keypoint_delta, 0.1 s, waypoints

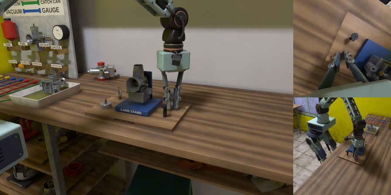R 84 290 730, 0 100 0, -96 0 -28, 17. Camera 328, -1 34 94, 100 2 0

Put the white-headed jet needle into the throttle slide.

R505501499502500494499500506
